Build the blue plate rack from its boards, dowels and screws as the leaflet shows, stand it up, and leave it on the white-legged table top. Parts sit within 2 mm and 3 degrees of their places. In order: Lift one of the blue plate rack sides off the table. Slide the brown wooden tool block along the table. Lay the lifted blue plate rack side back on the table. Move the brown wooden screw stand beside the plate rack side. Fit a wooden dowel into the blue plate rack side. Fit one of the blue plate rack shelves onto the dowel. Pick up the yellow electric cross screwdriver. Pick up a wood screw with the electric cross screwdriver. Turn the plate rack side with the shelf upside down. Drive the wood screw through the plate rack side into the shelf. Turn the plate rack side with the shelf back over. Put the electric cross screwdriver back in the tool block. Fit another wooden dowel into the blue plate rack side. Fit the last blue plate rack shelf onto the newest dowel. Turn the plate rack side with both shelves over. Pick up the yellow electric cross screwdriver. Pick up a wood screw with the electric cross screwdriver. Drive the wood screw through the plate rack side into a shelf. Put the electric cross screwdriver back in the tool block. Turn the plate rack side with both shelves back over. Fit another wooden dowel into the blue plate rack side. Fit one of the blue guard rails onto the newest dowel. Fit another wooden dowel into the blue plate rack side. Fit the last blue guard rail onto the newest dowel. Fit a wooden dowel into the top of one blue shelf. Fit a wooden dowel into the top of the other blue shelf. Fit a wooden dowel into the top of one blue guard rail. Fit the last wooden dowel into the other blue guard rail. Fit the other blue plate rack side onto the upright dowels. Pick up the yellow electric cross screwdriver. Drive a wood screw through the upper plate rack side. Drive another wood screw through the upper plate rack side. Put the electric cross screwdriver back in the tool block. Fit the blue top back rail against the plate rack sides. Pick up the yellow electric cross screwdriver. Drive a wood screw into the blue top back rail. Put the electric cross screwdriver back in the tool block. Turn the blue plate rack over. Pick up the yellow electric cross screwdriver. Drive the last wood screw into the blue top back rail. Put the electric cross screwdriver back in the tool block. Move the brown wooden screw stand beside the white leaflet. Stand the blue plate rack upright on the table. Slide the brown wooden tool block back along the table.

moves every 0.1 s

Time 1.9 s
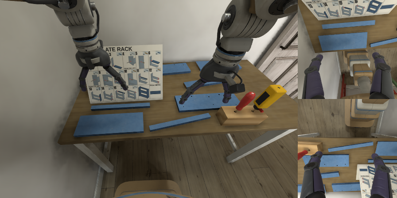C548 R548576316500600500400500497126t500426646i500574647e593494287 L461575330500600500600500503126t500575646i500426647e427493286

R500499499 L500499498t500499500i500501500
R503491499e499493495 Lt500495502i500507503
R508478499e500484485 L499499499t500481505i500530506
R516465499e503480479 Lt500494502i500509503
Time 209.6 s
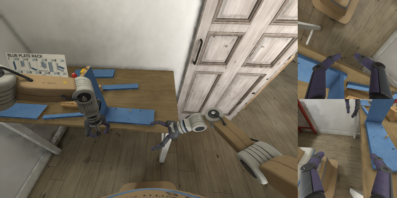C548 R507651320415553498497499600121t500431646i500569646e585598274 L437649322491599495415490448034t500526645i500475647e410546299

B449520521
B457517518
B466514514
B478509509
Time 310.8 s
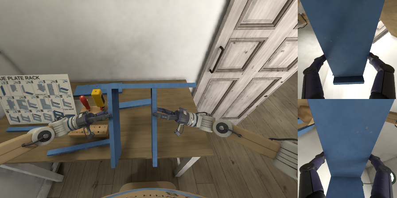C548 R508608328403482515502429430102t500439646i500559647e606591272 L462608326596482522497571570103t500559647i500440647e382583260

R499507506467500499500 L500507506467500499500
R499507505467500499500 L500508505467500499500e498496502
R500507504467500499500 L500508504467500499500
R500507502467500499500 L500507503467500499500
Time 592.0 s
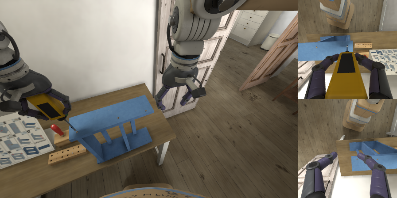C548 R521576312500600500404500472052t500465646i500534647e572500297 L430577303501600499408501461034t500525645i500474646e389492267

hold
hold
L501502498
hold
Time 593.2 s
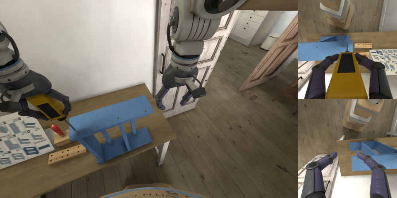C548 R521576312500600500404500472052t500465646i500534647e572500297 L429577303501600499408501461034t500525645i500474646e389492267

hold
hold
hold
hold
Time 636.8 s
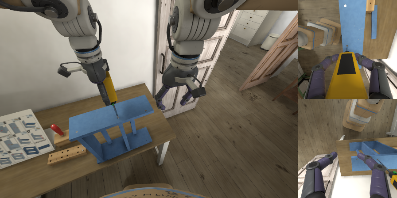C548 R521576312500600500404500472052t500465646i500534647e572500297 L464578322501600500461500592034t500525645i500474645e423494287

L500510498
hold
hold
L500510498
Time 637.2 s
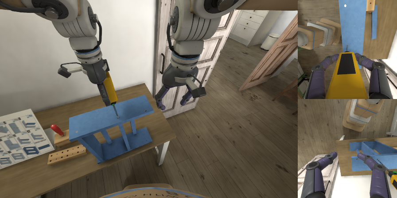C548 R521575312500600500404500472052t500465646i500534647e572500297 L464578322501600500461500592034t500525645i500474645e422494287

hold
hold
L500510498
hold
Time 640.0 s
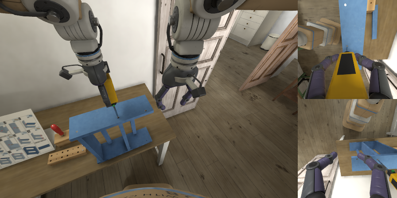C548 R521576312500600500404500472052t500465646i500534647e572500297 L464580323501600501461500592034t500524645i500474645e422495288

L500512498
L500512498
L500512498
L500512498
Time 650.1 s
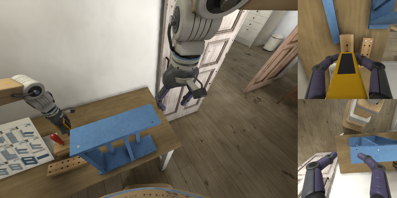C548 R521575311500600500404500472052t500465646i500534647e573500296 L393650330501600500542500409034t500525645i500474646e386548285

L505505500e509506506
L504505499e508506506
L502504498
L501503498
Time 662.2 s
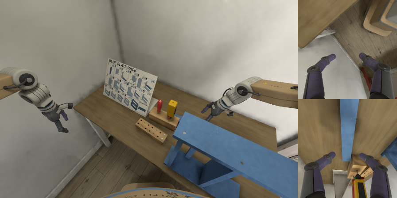C548 R582654351469594514459500409062t500460646i500539646e609555294 L393641331499600500541500409061t500539646i500461646e383551282

R501517499e496522502 L500517499e504524502
R501519498e496523502 L500519499e504525502
R500517498e497523501 L501517498e503525502
R500516498e497523501 L501516498e503525501
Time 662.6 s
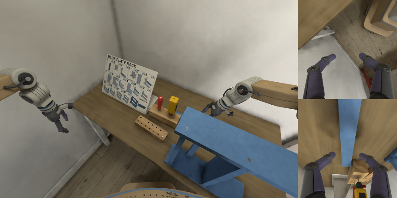C548 R582654351469594514459500409062t500460646i500539646e610556293 L393641331499600500541500409061t500539646i500461646e383554282

R499514499e498521501 L500514499e503524502
R500509498e499517501 L500510498e503520502
Re498508501 Le503510502
hold
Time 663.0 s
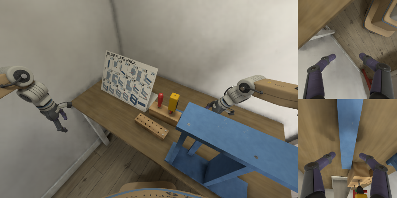C548 R582652350469594514459500409062t500460646i500539646e611557293 L393640331499600500541500409061t500539646i500461646e383556281

L501499498
hold
hold
R503499497
R505500496
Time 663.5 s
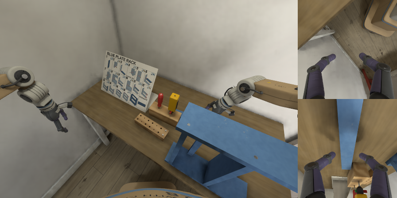C548 R583652350469594514459500409062t500460646i500539646e611558293 L393640331499600500541500409061t500539646i500461646e384556281

R504500496
R502499498
hold
hold
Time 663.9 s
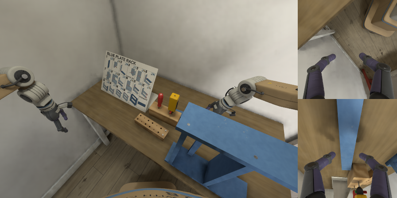C548 R584653350469594514459500409062t500460646i500539646e611558292 L393640331499600500541500409061t500539646i500461646e383556281

R497510500
R494520501
R494521501501500500500
R497517500
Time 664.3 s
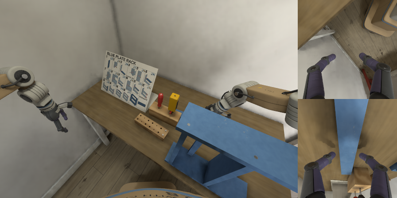C548 R582661351469594514459500409062t500460646i500539646e606562294 L393640331499600500541500409061t500539646i500461646e384556281

R499514498
R500512498
hold
R500501498
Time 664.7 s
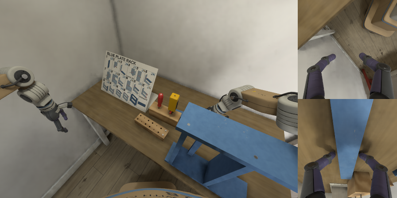C548 R582665351469594514459500409062t500460646i500539646e602566294 L393640331499600500541500409061t500539646i500461646e384556281

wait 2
Rt500505500i500495500
hold
Rt500505500
Rt500505500i500495500
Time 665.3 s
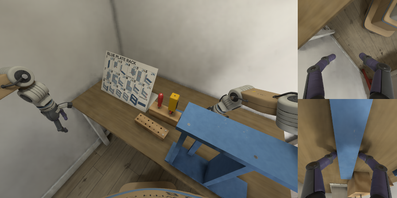C548 R582665351469594514459500409055t500465646i500537646e602566294 L393640331499600500541500409061t500539646i500461646e384556282

Rt500505500i500495500
Rt500505500i500500501
Rt500501500i500499500
Rt500514496i500478495
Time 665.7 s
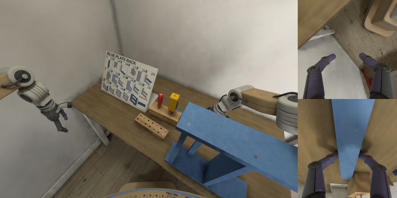C548 R582665351469594514459500409050t500469646i500536646e602566294 L393640331499600500541500409061t500539646i500461646e384556281

Rt500528489i500458484
Rt500537482i500447472
hold
Rt500537482i500447471
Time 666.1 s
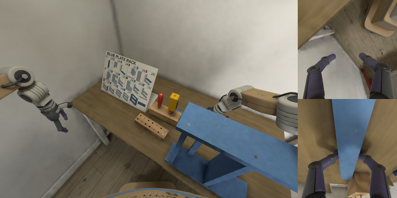C548 R582665351469594514459500409042t500473645i500532645e602566294 L393640331499600500541500409061t500539646i500461646e384556281

hold
hold
R500492498
R500484498
R500480499
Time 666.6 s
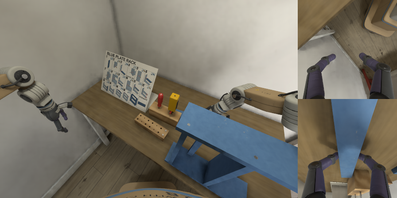C548 R582661351469594515459501409042t500473645i500532645e605564294 L393640331499600500541500409061t500539646i500461646e383556281

R500480498
R500487498
hold
hold
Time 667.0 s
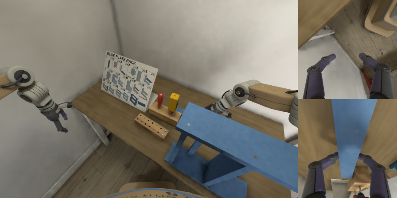C548 R582658351469594514459501409042t500473645i500532645e608561293 L393640331499600500541500409061t500539646i500461646e383556281

hold
hold
hold
R500497497
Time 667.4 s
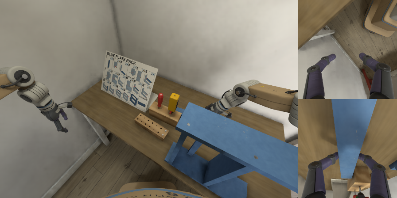C548 R582658351469594514459501409042t500473645i500532645e608561293 L393640331499600500541500409061t500539646i500461646e383556281

hold
hold
hold
R500479498 L506488506503500497500t500512500i500488500
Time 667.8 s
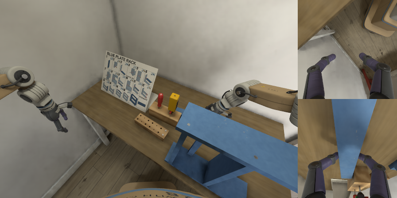C548 R582657350469594514459500409042t500473645i500532645e608561293 L393640331499600500541500409062t500540646i500461646e383556281

R500460499 L512476515507501493500t500524500i500476500e496484502
R500451499 L517467521510502490500t500531500i500469500e493476500
R500454498 L519463524512502488500t500521500e492475499
R500471498 L520461526512502488500t500511499e495476499
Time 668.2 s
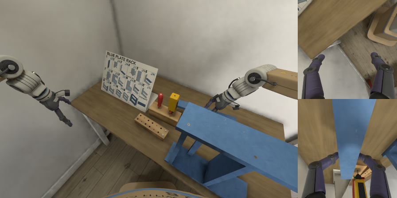C548 R582638351469594515459501409042t500473645i500532645e615551291 L401626341514598515540508409126t500572646i500429647e380548280

L520461527512502488500e497480500
R500497499 L521460528512502487500t500501500
L521461527512501487500t500499500
L521461526513501488500
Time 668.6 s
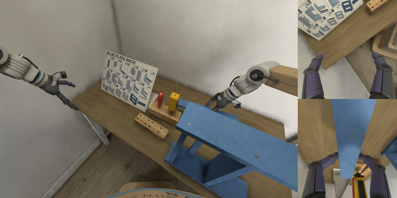C548 R582637351469594514459501409042t500473645i500532645e616549291 L409610353530591529540516410126t500573646i500428646e378540279

L520461527513502488500
L520462526513502488500
L520463526513501488500
L517468522511501490500
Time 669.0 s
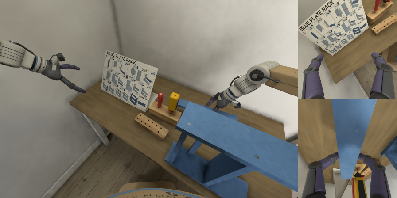C548 R582637351469594514459500409042t500473645i500532645e616549291 L419592367547576545542526413126t500572646i500428647e379539280

L514473518509501492500
L509484509
L503495502502500498500
hold
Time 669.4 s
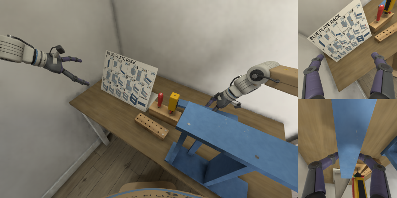C548 R582637351469594514459500409042t500473645i500532645e616549291 L422586371552570549542529414126t500572646i500428647e380539281

hold
L500498498
hold
L500498498
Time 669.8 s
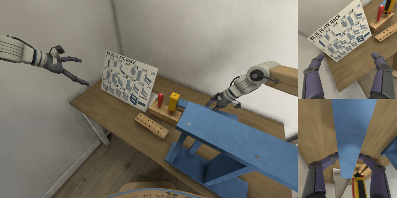C548 R582637351469594514459500409042t500473645i500532645e616549291 L422586371552570550543529414126t500572646i500428647e380539281

hold
hold
hold
B500500497
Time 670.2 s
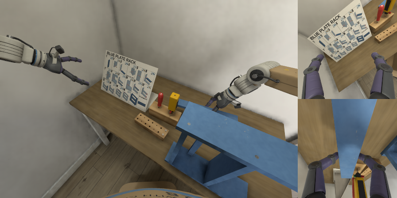C548 R582637351469594514459500409042t500473645i500532645e616549291 L422586371552570550543529414126t500572646i500428647e380539281

B500500492
B500500486
B499500480
B499500474
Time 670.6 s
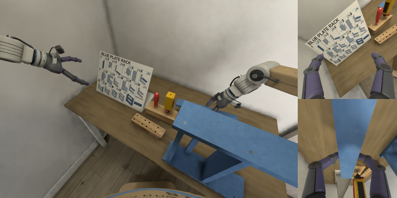C548 R582637351469594514459500409042t500473645i500532645e616549292 L422586371552570549543529414126t500572646i500428647e379539279

B500501468
B500501462
B499500456
B499500450
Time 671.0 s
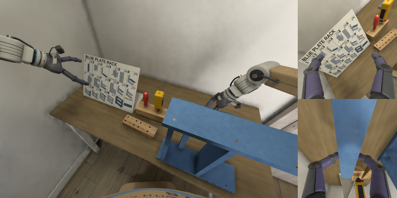C548 R582637351469594514459500409042t500473645i500532645e615549293 L422586371552570549542529414126t500572646i500428647e379539278

B499500446
B499500441
B498501436
B498501432
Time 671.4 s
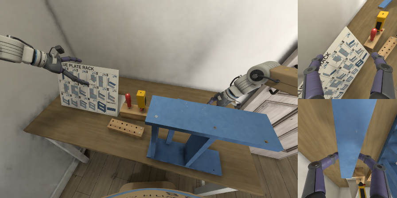C548 R582637350469594514459500409042t500473645i500532645e615549293 L422586371552570549542529414126t500572646i500428647e378539278

B499500430
B499500426
B498501424
B498501421
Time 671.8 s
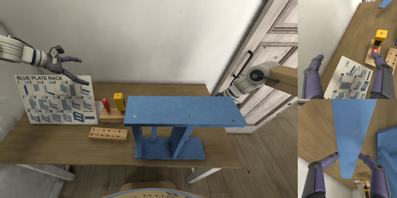C548 R582637350469594514459500409042t500473645i500532645e614549294 L422586371552570549542529414126t500572646i500428647e378539277

B499501418
B499501418
B498501414
B498500416
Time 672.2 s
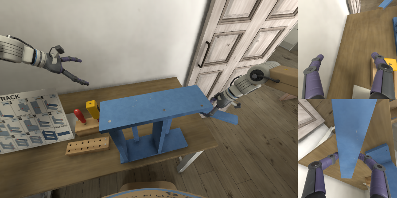C548 R582637350469594514459500409042t500473645i500532645e614549294 L422586371552570549542529414126t500572646i500428647e378539276

B498500414
B498501415
B498501414
B499501416
